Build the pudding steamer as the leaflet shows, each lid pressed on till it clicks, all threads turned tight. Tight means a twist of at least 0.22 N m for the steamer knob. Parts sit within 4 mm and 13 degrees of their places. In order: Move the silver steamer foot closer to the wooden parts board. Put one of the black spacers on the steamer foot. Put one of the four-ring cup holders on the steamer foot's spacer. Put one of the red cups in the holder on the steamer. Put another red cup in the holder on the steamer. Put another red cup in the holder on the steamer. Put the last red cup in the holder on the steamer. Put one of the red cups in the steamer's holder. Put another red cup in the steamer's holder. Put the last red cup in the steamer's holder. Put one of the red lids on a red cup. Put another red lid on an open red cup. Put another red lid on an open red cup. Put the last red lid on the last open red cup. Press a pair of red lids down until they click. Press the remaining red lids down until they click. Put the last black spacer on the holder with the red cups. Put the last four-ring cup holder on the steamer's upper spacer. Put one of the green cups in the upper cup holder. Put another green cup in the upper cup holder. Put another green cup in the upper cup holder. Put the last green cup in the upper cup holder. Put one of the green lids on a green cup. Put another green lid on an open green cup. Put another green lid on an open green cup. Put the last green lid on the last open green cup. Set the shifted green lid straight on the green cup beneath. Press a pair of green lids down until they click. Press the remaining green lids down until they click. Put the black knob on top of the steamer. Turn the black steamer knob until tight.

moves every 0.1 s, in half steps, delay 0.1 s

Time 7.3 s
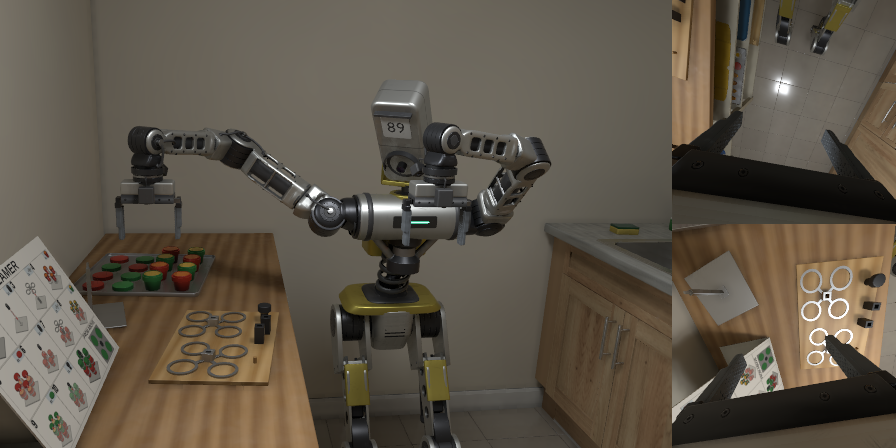C514 R398589570500600500599500515110e437544627 L553579541500600500599500515110e613537582

B500500417
B500500416
B500500415
L500500500 B500500415
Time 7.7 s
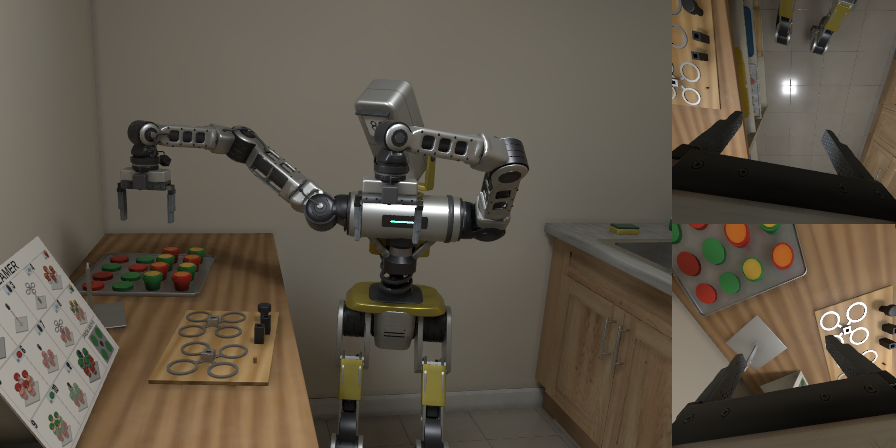C514 R385589610500600500600500490110e437544655 L528579543500600500600500491110e597537569

B500500416
B500500418
B500500421
B500500424
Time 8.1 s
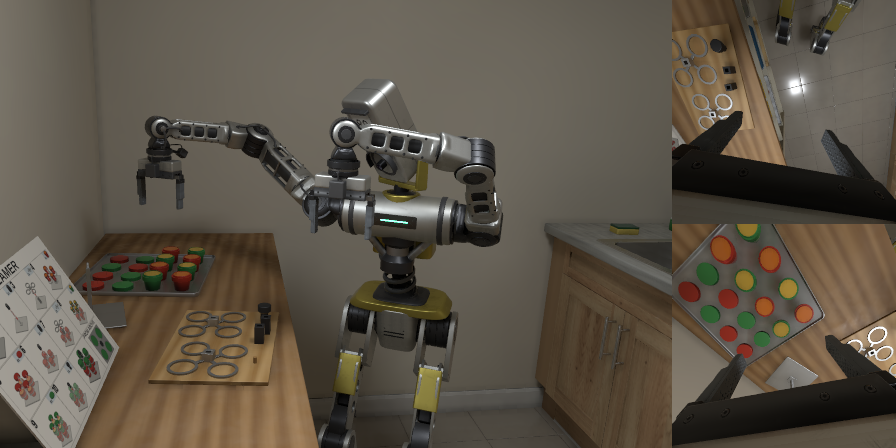C514 R382589652500600500594500466110e444544683 L505579552500600500594500466110e578537560

B500500428
R501500499 B500500432
B500500438
B500500443
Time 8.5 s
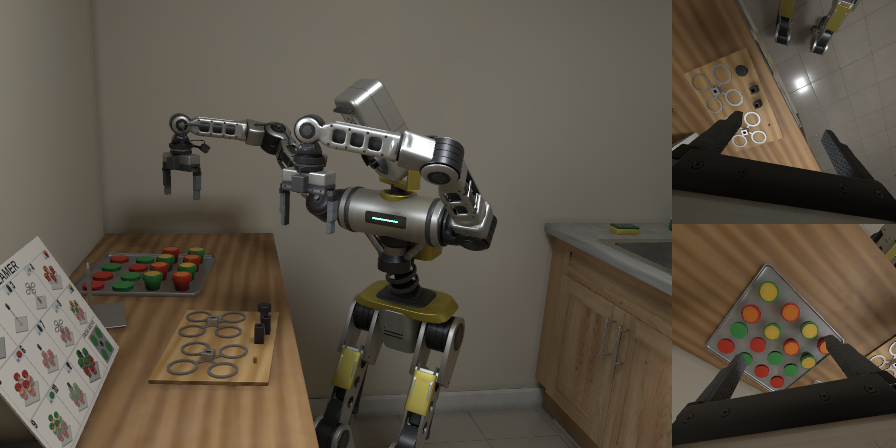C514 R388590687500600500585500447110e455544705 L487579564500600500585500447110e559537556

B500500450
B500500457
R499500499 B500500464
L501500499 B500500471
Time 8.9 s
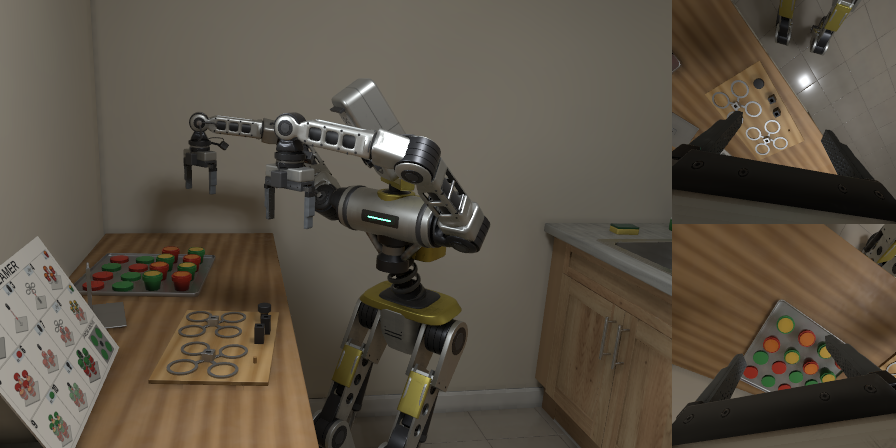C514 R396589710500600500576500436110e466544719 L477579574500600500577500436110e546537556

R500500497 B500500480
B500500488
R500500497 L500500497
R499500499
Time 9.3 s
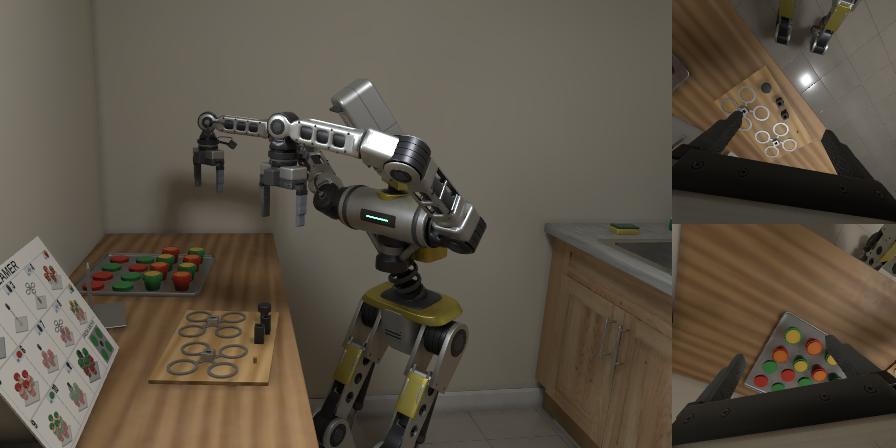C514 R400589718500600500573500432110e471544724 L473579578500600500573500432110e541537556

hold
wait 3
R499502499500498500500
R497506497499492501500
R493512496496486504500
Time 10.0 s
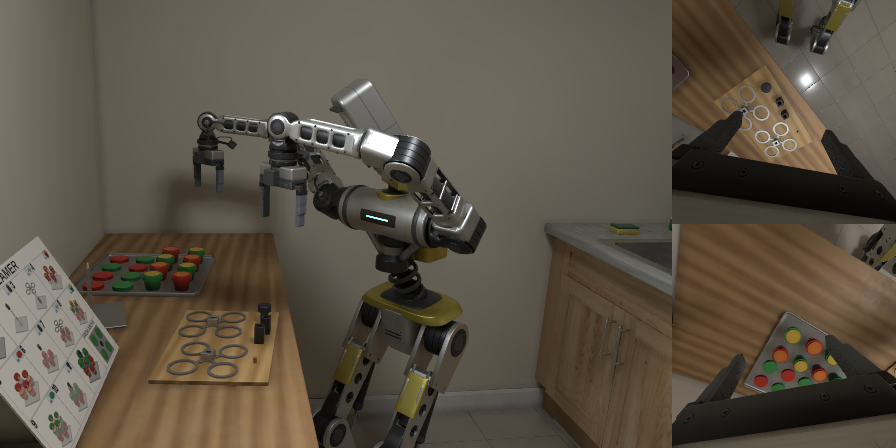C514 R400590717500600500573500432110e471544724 L473579578500600500573500432110e541538556

R487518493495480506500
R484522488493472507500e492530517
R480526481493464510500e491540522
R472530474492456514500e489544520
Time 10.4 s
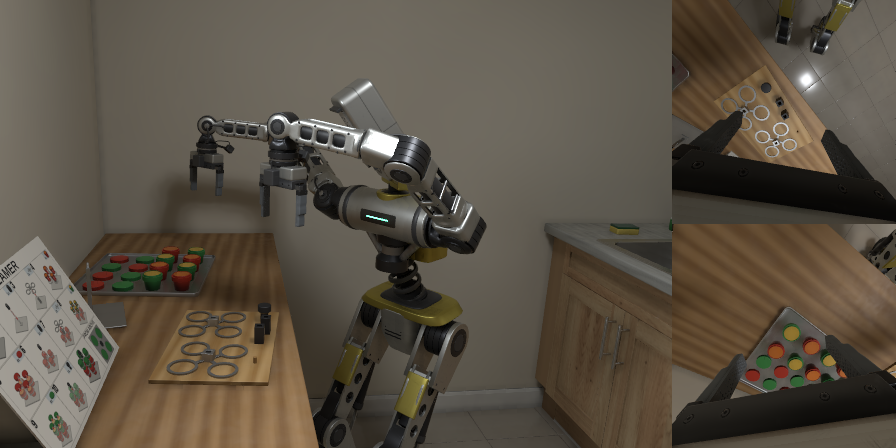C514 R397593716496600496582501443110e471548727 L473579578500600500573500432110e541537556

R466530466492450517500e486548517
R463530454491442522500e482554516
R459524442491436527500e478556512
R455516428492432531500e475558506
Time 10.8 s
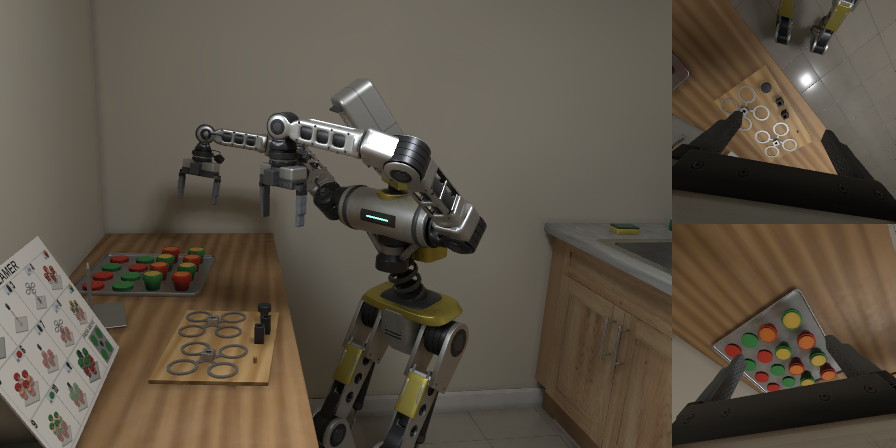C514 R391599708487598487597510477110e467558730 L473579578500600500573500432110e541537556

R452506417495428537500e467560500
R452496408498426542500e464562494
R457488405500428544500e464556488
R468486415503436541500e467546485
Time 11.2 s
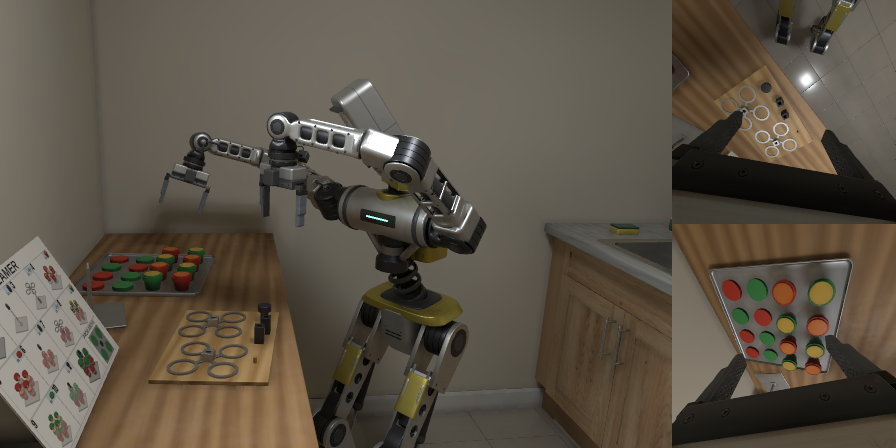C514 R381601691472592473590535527110e461571731 L473579578500600500573500432110e541538556

R480494431508444532500e471538484
R490506447513452524500e474532484
R494512456516458521500e480524486
R497508459518460519500e481522488
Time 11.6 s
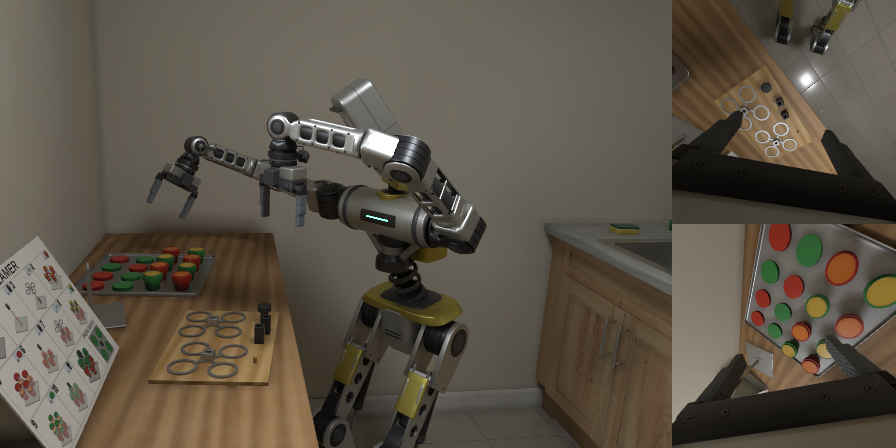C514 R376599676464586464559551562110e454580727 L473579578500600500573500432110e541537556

R499502458519460521500e477516484
R499494455520458522500e477512481
R497488456520460522500e477506481
R497484459522462523500e481502479
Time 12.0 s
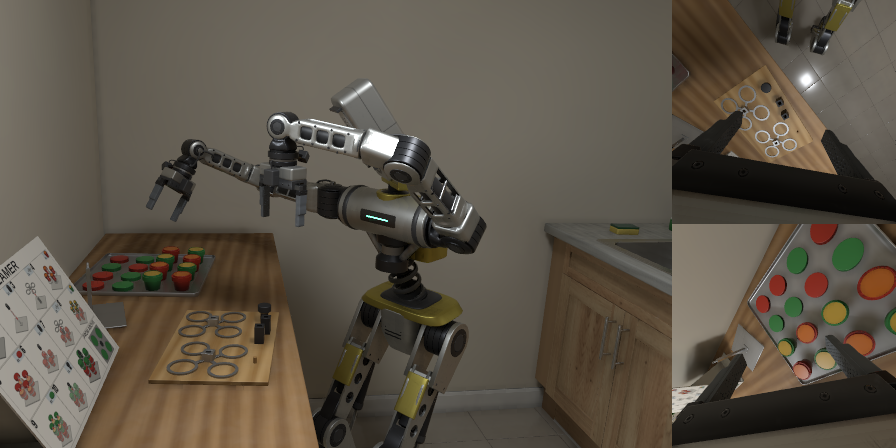C514 R375600665461585465525547585110e449584722 L473579578500600500573500432110e541538556

R496478461522464523500e481498479
R498474465522466523500
R498468468521468525500
R498468470522472523500
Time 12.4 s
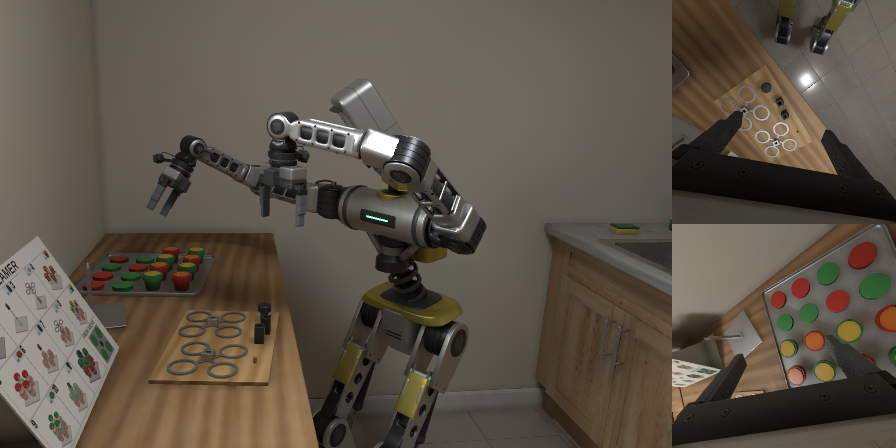C514 R374595658456584468498535594110e446583719 L473579578500600500573500432110e541538556

R498468476520474522500e487492482
R499468480519476521500e490490485
R500468486518480519500e491490486
R498472487516484518500e497478494 Le501500501
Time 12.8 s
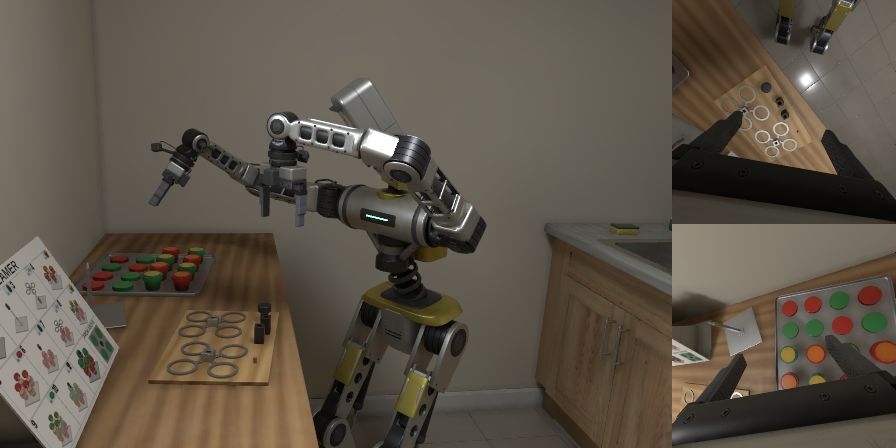C514 R374588653448581471474518595110e443582715 L473579578500600500573500432110e541537556

R500474489513486515500
R500472492513488515500
R500472494513488512500
R500484497509494508500
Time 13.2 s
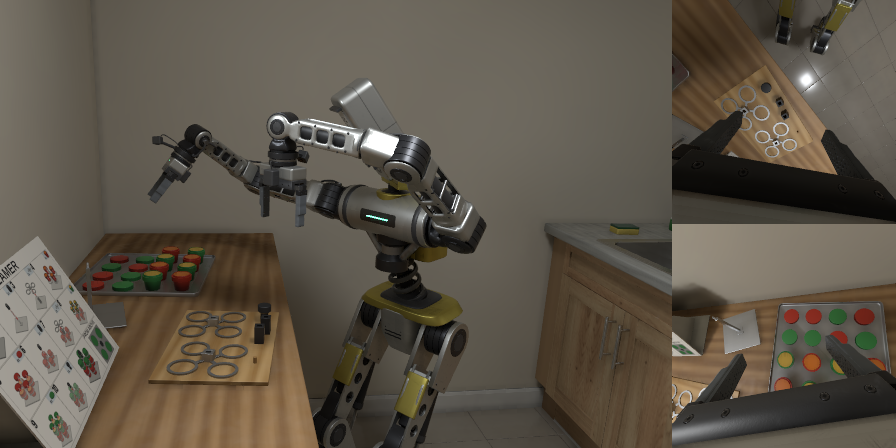C514 R374583651443578474464505593110e442579714 L473579578500600500573500432110e541537556

R499496499504498504500
hold
R500498500
hold
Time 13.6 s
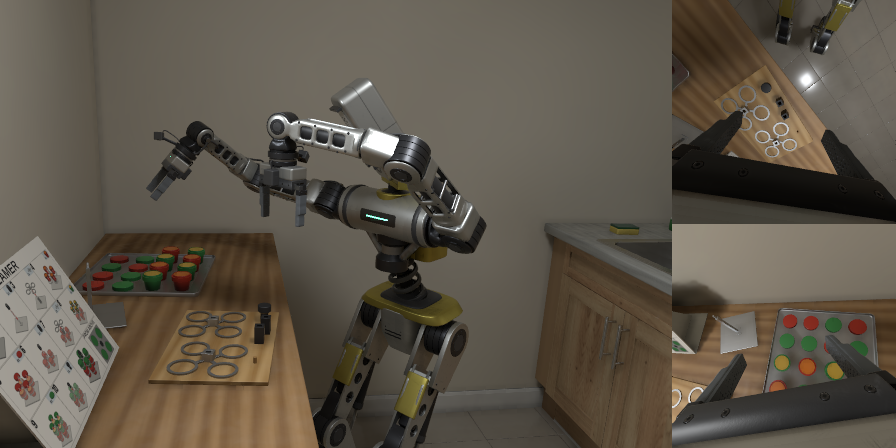C514 R374581650440576475461500592110e442578713 L473579578500600500573500432110e541537556

hold
R494508478499500499460
R484518450500500500460e486478474
R475528422500500500460e479466458
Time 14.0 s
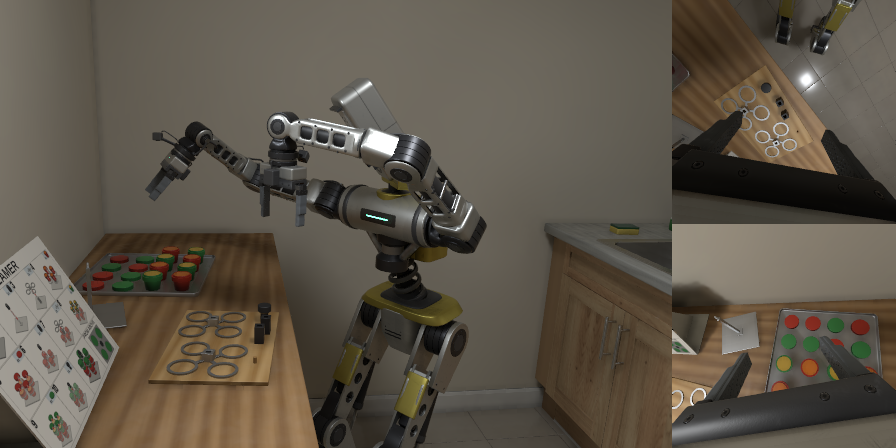C514 R373582647441577475461500592080e441577713 L473579578500600500573500432110e541537556

R469530405500500500475
R467538392
R465538388
R465538388
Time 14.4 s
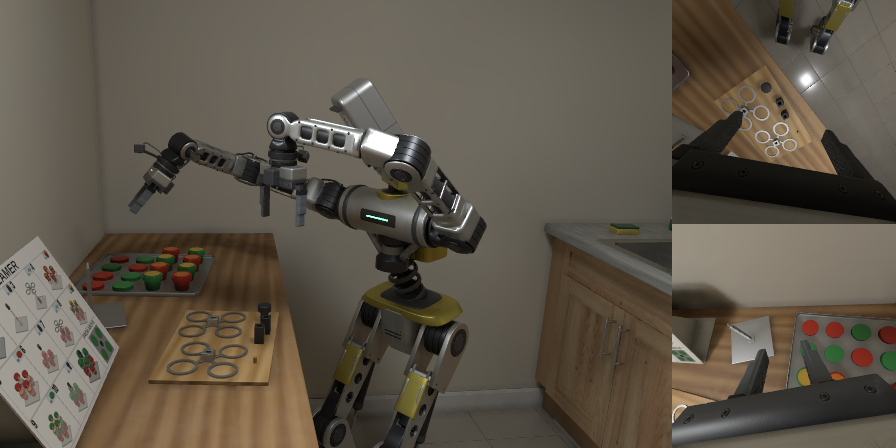C514 R366589627441577475461500592045e436570701 L473579578500600500573500432110e541537556

R464538389
R464538389
R465538388e491494384
R467538389
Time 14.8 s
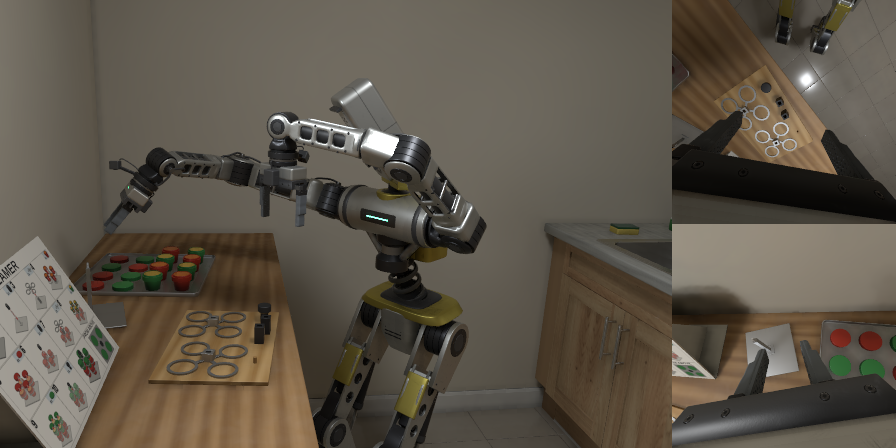C514 R358597603441577475461500592045e431567679 L473579578500600500573500432110e541537556

R469538399
R478544433
R489546468
R496532493
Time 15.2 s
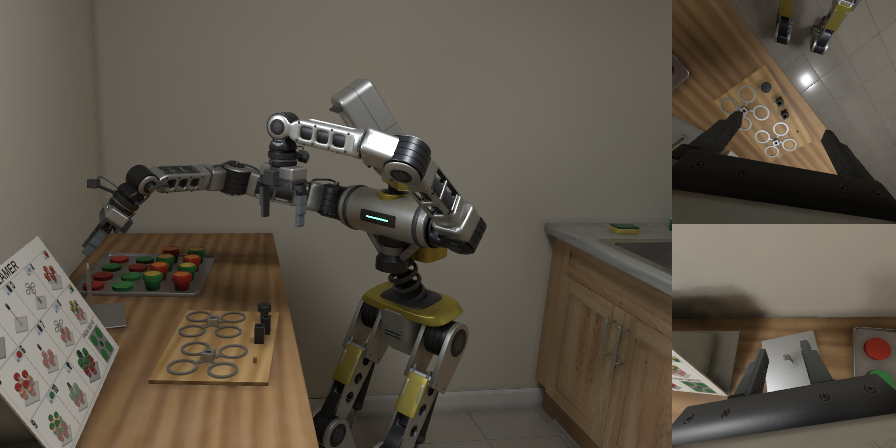C514 R353605586441577475461500592045e431569656 L473579577500600500573500432110e541537556

R500516497
hold
R500504500
hold
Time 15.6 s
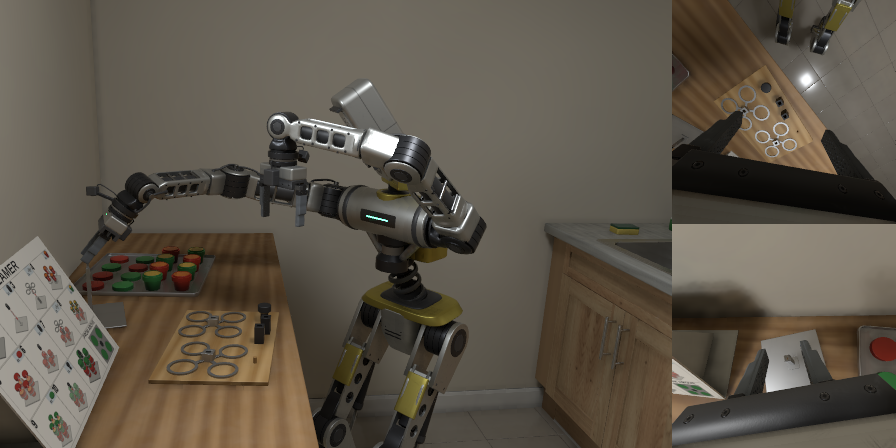C514 R353609585441577475461500592045e431571655 L473579578500600500573500432110e541537556

hold
hold
R497516500
R497534500
R497548500
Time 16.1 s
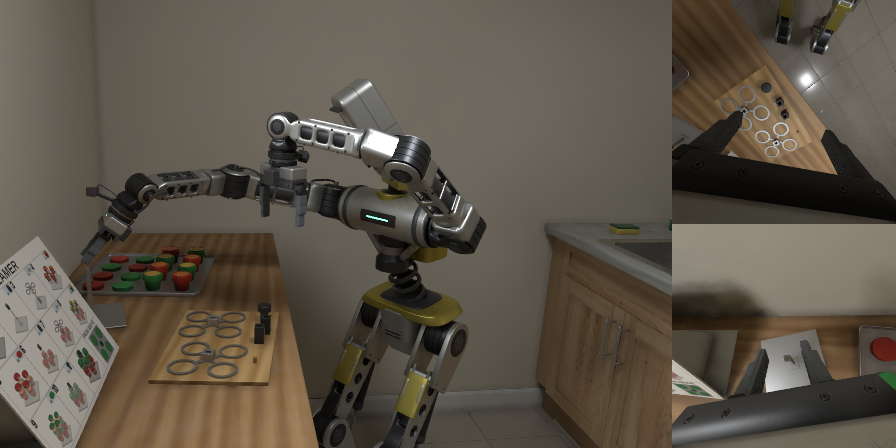C514 R352611585441577475461500592045e430573655 L473579578500600500573500432110e541537556

R500550500
R500546500
R500536500
R500520500
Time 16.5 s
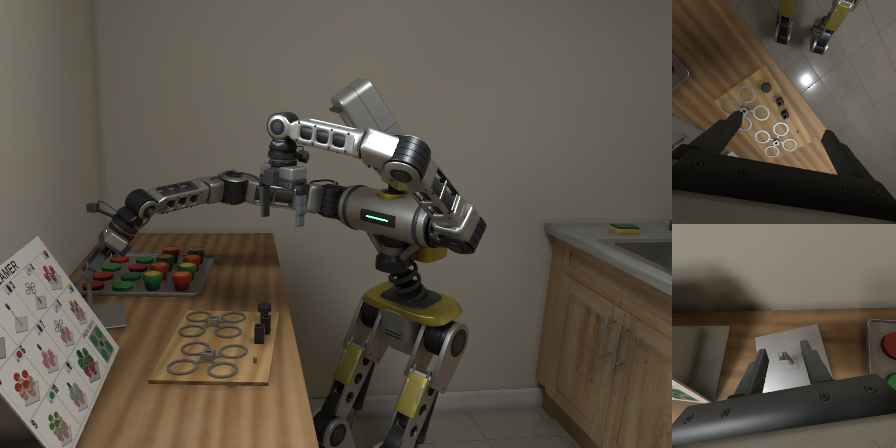C514 R352620585441577475461500592045e430576655 L473579578500600500573500432110e541537556

hold
hold
R499500501500500500460
R499500501500500500460
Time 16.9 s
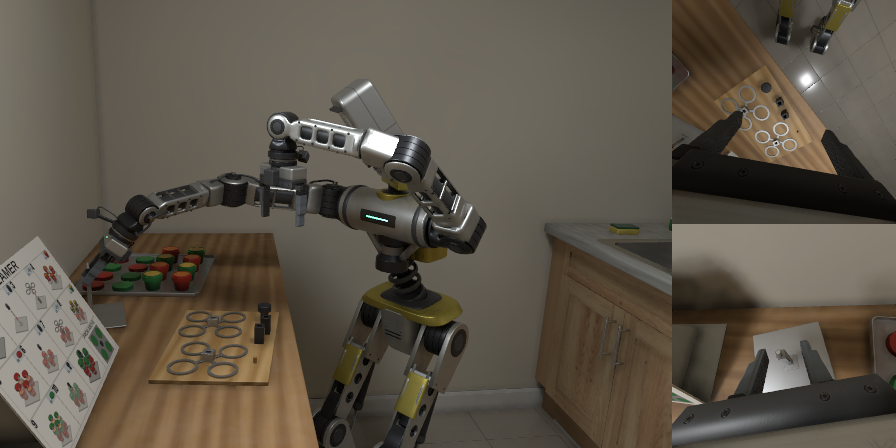C514 R352623585441577475461500592045e430577655 L473579578500600500573500432110e541537556

R500500500500500500460
hold
R500496503
R509478508500502500500
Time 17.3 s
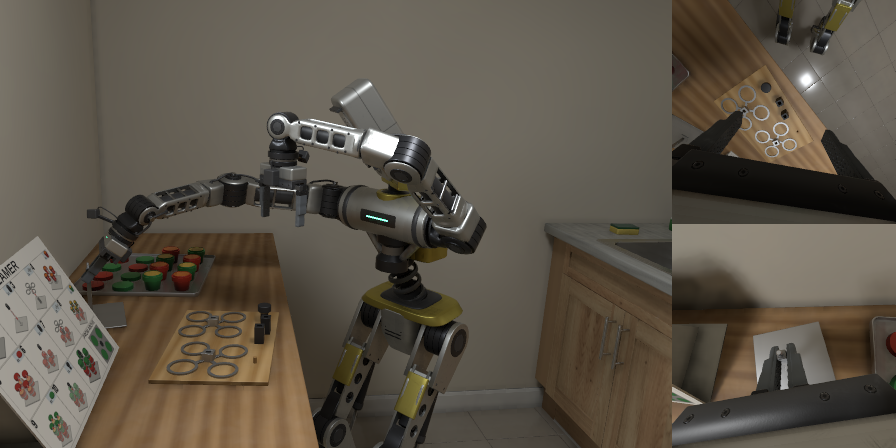C514 R352623585441577475461500592010e430577655 L473579578500600500573500432110e541537556

R522460515500506500500
R549450530499514501500
R578454540497520503500
R592462551497524500500
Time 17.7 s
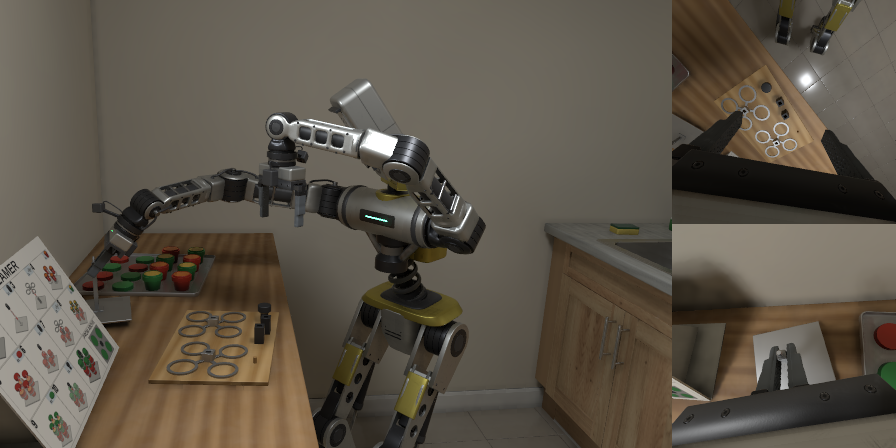C514 R357618588440577479466499594010e429573661 L473579578500600500573500432110e541537556

R588468550497524500500e503472558
R565492533499518501500e504484537
R536516517499510501500e501500517
R514524505e499506507
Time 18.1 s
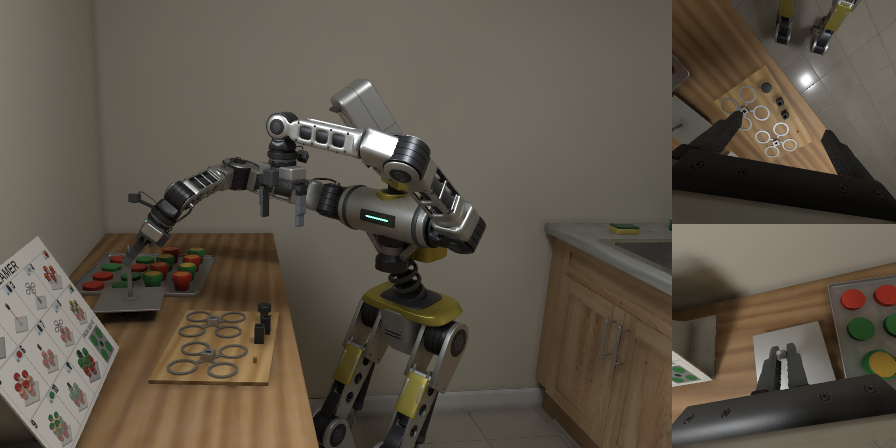C514 R374615598438577488481500598010e430568673 L473579578500600500573500432110e541537556

R506520503
R504514498
R504512498
R503506500
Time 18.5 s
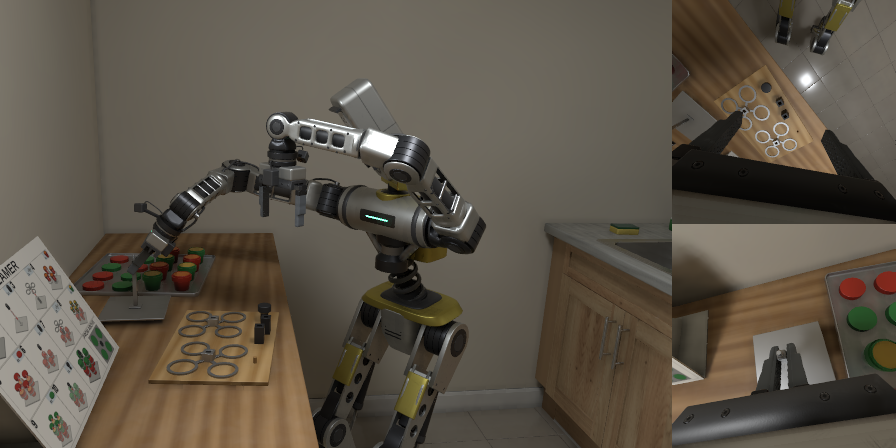C514 R376621599437577489483501599010e429570674 L473579578500600500573500432110e541537556

R503498500501500501500
hold
hold
R500500503500500500535
